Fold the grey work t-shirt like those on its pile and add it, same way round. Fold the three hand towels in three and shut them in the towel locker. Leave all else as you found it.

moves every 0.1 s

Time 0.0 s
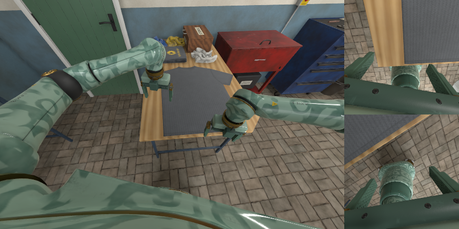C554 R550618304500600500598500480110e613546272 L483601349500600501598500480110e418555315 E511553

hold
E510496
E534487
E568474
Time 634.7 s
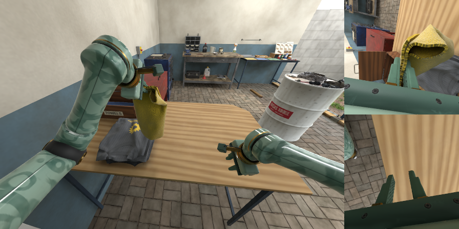C537 R561616315500595531500469595031e622572260 L473546354512561578491579440008e423569298 E500536

hold
hold
hold
hold
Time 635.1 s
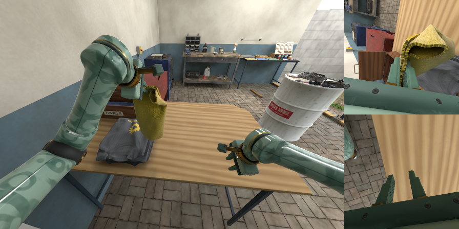C537 R561616315500595531500469595031e622572260 L473546354512561578491579440008e423569298 E500536

hold
hold
hold
hold
hold
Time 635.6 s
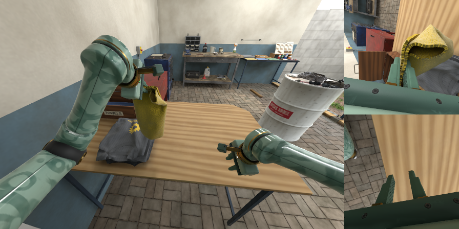C537 R561616315500595531500469595031e622572260 L473546354512561578491579440008e423569298 E500536

hold
B502503498
B505506496
B508508494
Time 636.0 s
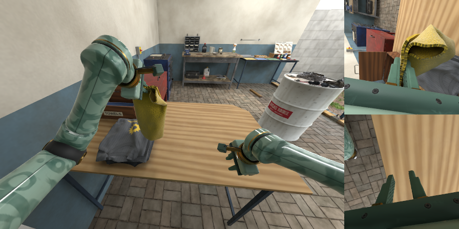C537 R561616316500595531500469595031e621573261 L473546354512561578491579440008e423569299 E500536

B510511493
B513514491
B515516488
B518519486
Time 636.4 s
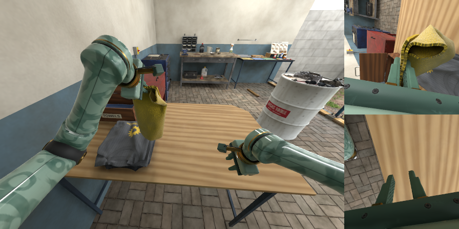C537 R561616315500595531500469595031e621573260 L473546354512561578491579440008e423569299 E500536

B520521486
B521522484
B523524482
B525526482
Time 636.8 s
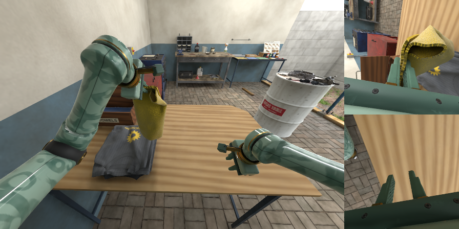C537 R561616315500595531500469595031e621573260 L473546354512561578491579440008e423569299 E500536

B527528481
B528529479
B529530479
B529531479
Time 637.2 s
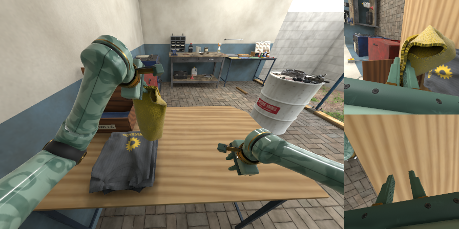C537 R561616315500595531500469595031e621573260 L473546354512561578491579439008e423569299 E500536

B529530478
B529530478
B529530479
B528530479
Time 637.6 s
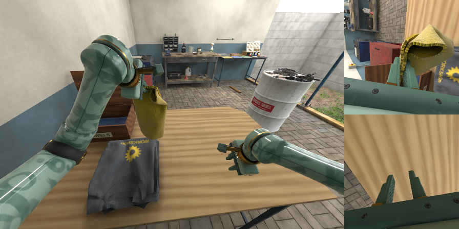C537 R561616315500595531500469595031e622572260 L473546354512561578491579439008e423569298 E500536

B528529479
B527528480
B525527482
L501499499500500501500 B524526482
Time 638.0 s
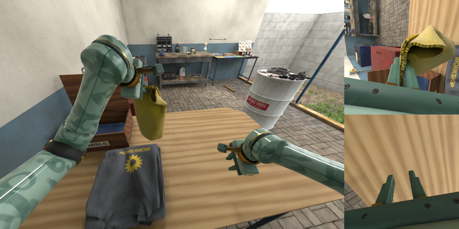C537 R561616315500595531500469595031e621572260 L473546354512561578491579439008e423569298 E500536

B523523483
B520521485
B518520487
B516517488
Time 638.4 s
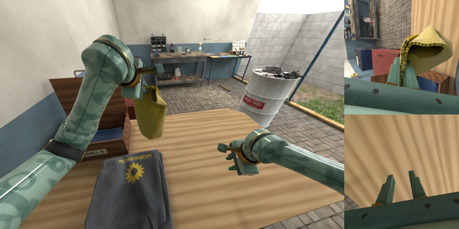C537 R561616315500595531500469595031e621572260 L473546354511561578491579439008e423569298 E500536

L499499498 B514514490
B511512492
B509509494
B506506495
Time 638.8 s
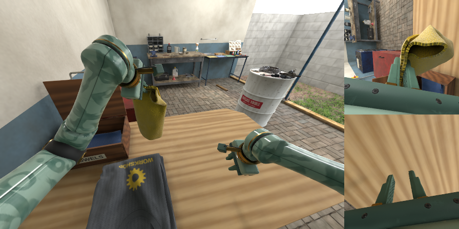C537 R561616315500595531500469595031e622573260 L473546354511561578491579439008e423569298 E500536

B503503497
hold
hold
hold
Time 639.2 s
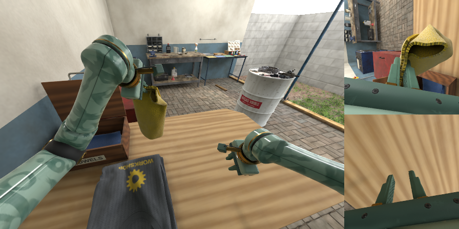C537 R561616315500595531500469595031e621573260 L473546354511561578491579439008e423569299 E500536

hold
hold
E512502
E538506
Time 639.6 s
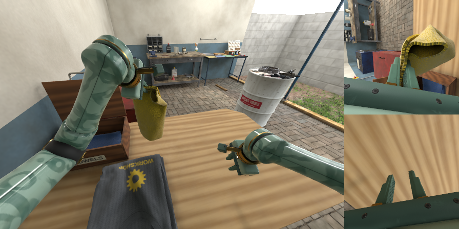C537 R562616315500595531501469595031e622572259 L474546354512561578490579439008e424569299 E500536

E567511
E585514
E582513
E557509
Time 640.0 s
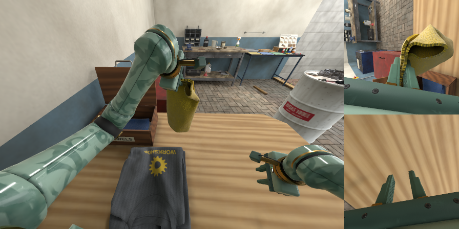C540 R585615292510595530530469590031e626571221 L514545356535561571473579445008e449568318 E518539

hold
hold
hold
hold
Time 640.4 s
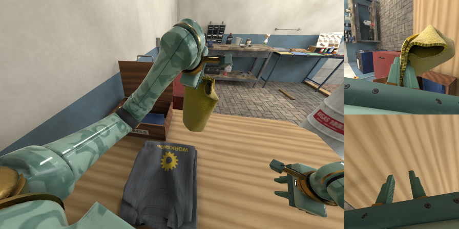C541 R592614283513595528539469587031e625571208 L527544354542561567467579448008e459567323 E524540

hold
hold
hold
hold
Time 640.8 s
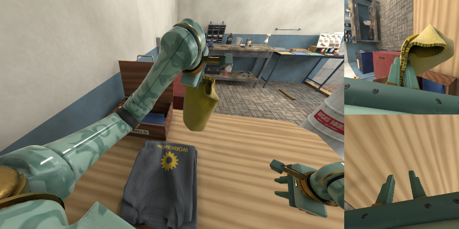C541 R592614283513595528539469587031e625571208 L527544354542561567467579448008e459567323 E524540

L497498507500505501500
L495496515500511501500
L493496519500513501500
L492496518500513501500
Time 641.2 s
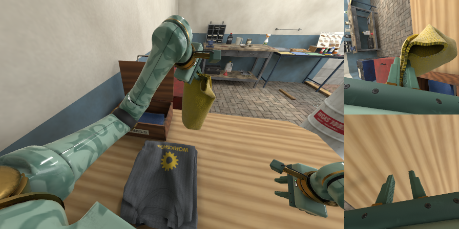C541 R592614283513595528539469587031e625571207 L525543360550562560459578453008e456568323 E524540

L490496517501513501500
L489496517501513502500
L488497517501513502500
L488497517500513501500
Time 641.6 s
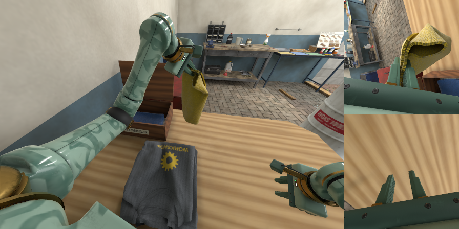C541 R592614283513595528539469587031e625571208 L521542368559563550449577463008e452568324 E524540

L487497516500513501500
L486497516501513501500
L484497516501514501500
L483497517501514500500
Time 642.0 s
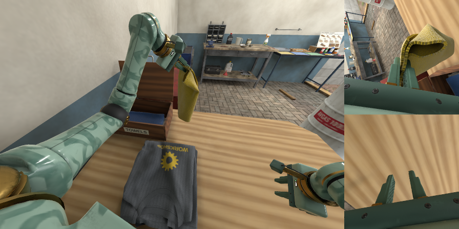C541 R592614283513595529539469587031e625571208 L515541375567564537441577474008e448566325 E524540

L481498517502514500500e496494502
L480499517502515501500
L479498516502515501500
L477498515502514500500
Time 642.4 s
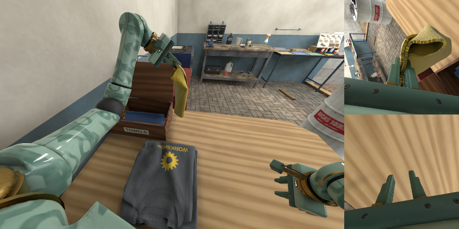C541 R592615283513595528539469587031e625571208 L506541383573564523437576489008e445561327 E524540

L477499513502514500500
L475499511502514500500
L476499509502511500500
L475499508502507500500
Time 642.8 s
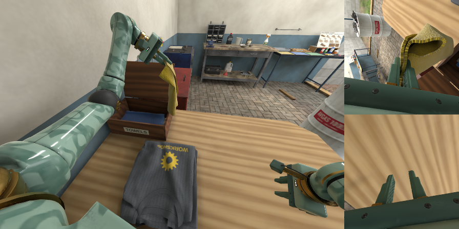C541 R592615283513595528539469587031e625571208 L496541388576564511436577503008e442555328 E524540

L475500507501504500500
L474501506501504500500
L473503506501505500500
L473503506501505500500
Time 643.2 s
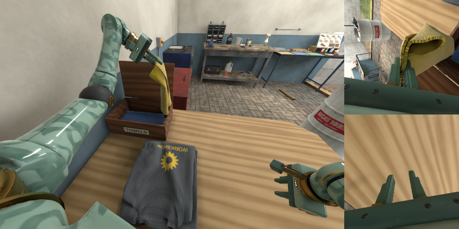C541 R592614283513595528539469587031e625571208 L485542391577563506436577508008e437551329 E524540

L473503505501505500500
L475503504501505500500
L484501502
hold
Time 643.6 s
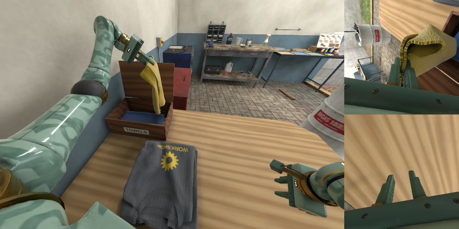C541 R592614283513595528539469587031e625571208 L477543392578563503437577512008e433546329 E524540

hold
hold
L500500500501500500500
hold
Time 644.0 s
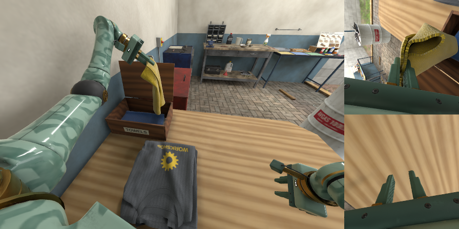C541 R592614283513595528539469587031e625571208 L477544393577563503437577512008e433546329 E524540

hold
hold
hold
hold
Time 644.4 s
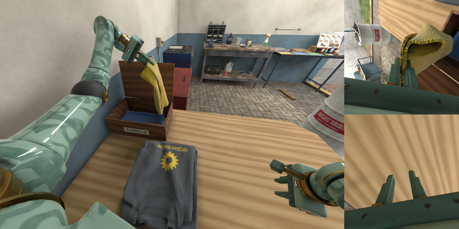C541 R592614283513595528539469587031e625571208 L477544393577563503437577512008e433546329 E524540

hold
hold
hold
hold
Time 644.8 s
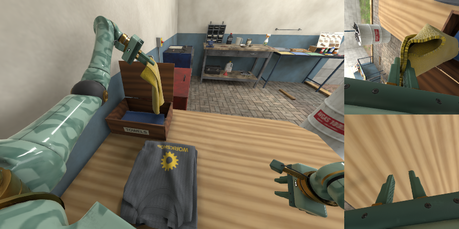C541 R592614283513595528539469587031e625571208 L477544393577563503437577512008e433546329 E524540

hold
hold
hold
hold
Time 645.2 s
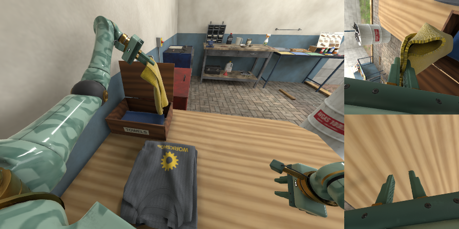C541 R592614283513595528539469587031e625571208 L477544393577563503437577512008e433546329 E524540

hold
hold
hold
hold
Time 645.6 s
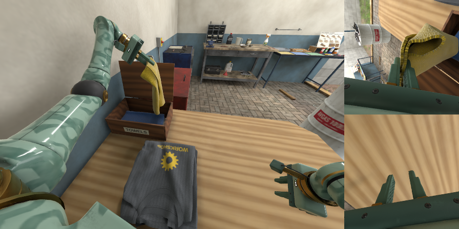C541 R592614283513595528539469587031e625571208 L477544393577563503437577512008e433546329 E524540

hold
hold
hold
hold
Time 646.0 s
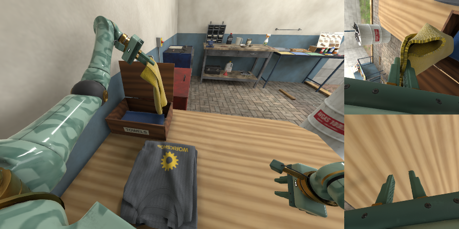C541 R592614283513595528539469587031e625571208 L477544393577563503437577512008e433546329 E524540

hold
hold
hold
hold
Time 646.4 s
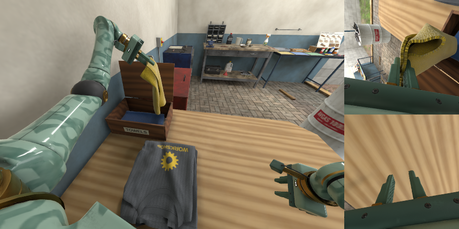C541 R592614283513595528539469587031e625571208 L477544393577563503437577512008e433546329 E524540

hold
hold
hold
hold
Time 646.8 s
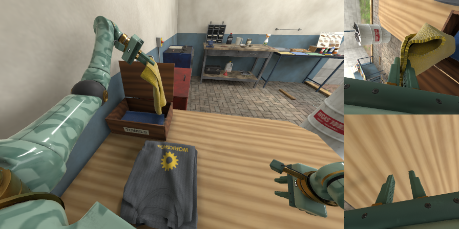C541 R592614283513595528539469587031e625571208 L477544393577563503437577512008e433546329 E524540

hold
hold
hold
hold
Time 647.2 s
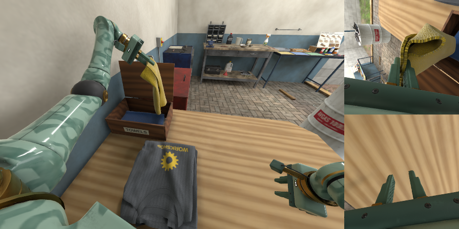C541 R592614283513595528539469587031e625571208 L477544393577563503437577512008e433546329 E524540

hold
hold
hold
hold
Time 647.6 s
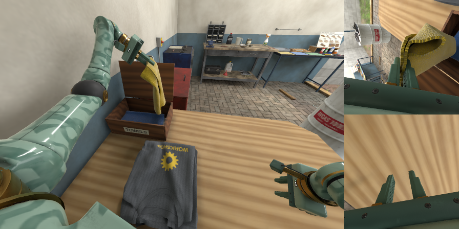C541 R592614283513595528539469587031e625571208 L477544393577563503437577512008e433546329 E524540

hold
hold
hold
L503507499
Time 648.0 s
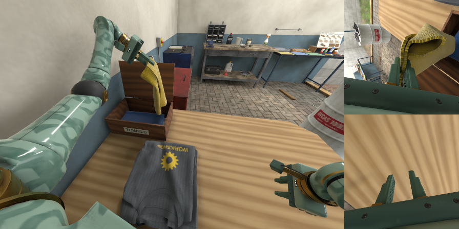C541 R592614283513595528539469587031e625571208 L477544393577563503437577512008e433546329 E524540

L507516498
L508521498500501501500
L507520498e506518498
L507519498
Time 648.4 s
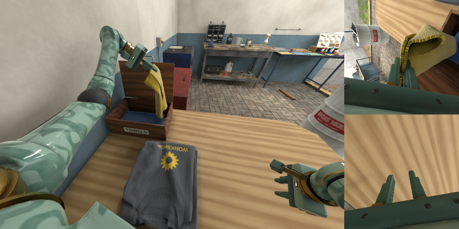C541 R592614283513595528539469587031e625571208 L480552392577564503436576512008e434553328 E524540

L507520498501500501500
L506521498501500502500
L506522498500500502500
L505520498500500502500
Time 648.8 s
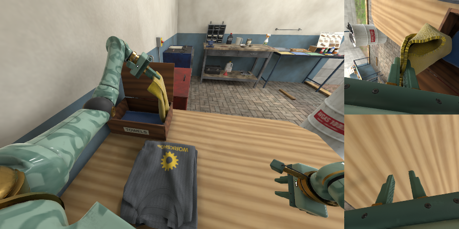C541 R592614283513595528539469587031e625571208 L483562391575566503434574512008e436561327 E524540

L502518499501500502500
L493514500501500503500
L484510502
L475508504501500502500
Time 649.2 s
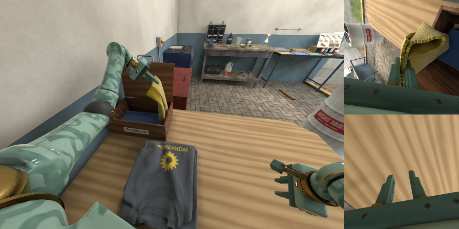C541 R592614283513595528539469587031e625571208 L479567392573568504432572512008e435564326 E524540

L470509505501501503500
L469511505501500504500
L471514504501500505500
L470518504501500505500
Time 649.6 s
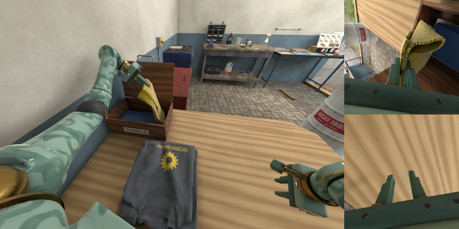C541 R592614283513595528539469587031e625571208 L466573394569572505428568514008e429563325 E524540

L471520505501500505500
L471522505501500505500
L474522504501500505500
L476523503502500507500
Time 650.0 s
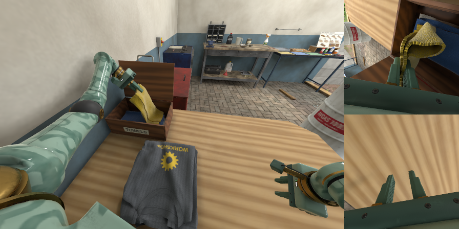C541 R592614283513595528539469587031e625571208 L454583397564577505424563515008e426562325 E524540

L478523503502500509500
L480524503502499510500
L481525503503499510500
L483526503503500509500
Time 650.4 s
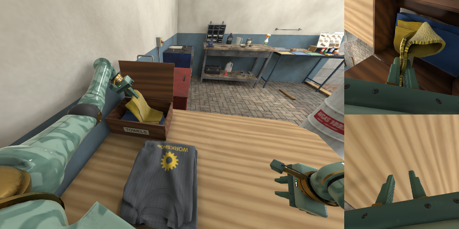C541 R592614283513595528539469587031e625571208 L446594398553584509416551516008e423565323 E524540

L485525502502500509500
L491515501502499506500
L497505500
hold
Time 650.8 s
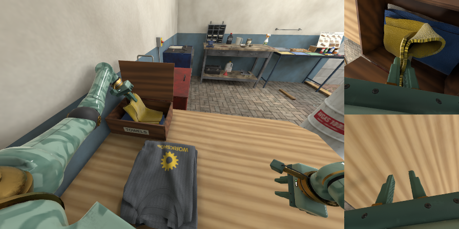C541 R592614283513595528539469587031e625571208 L443599399548587511413546517008e422567322 E524540

L499499499500500501500
hold
L500499500
hold
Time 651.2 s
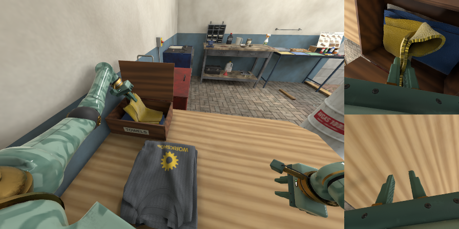C541 R592614283513595528539469587031e625571208 L443599399547588511412545517008e422567322 E524540

hold
hold
hold
hold
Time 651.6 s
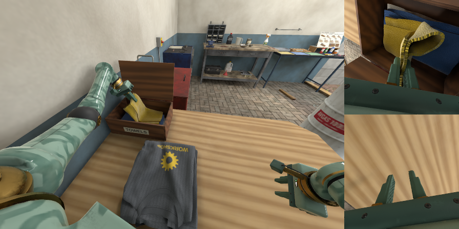C541 R592614283513595528539469587031e625571208 L443599399547588511412545517008e422567322 E524540

hold
hold
hold
hold
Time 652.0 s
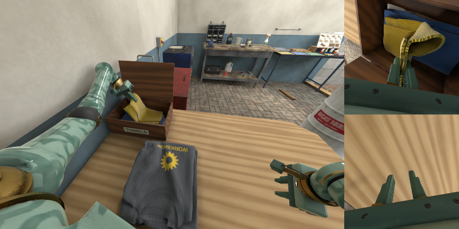C541 R592614283513595528539469587031e625571208 L443599399547587511412545517008e422567322 E524540

L508488497499500496500
L516476495498500493500
L521470495498501491500
L521472495498501491500
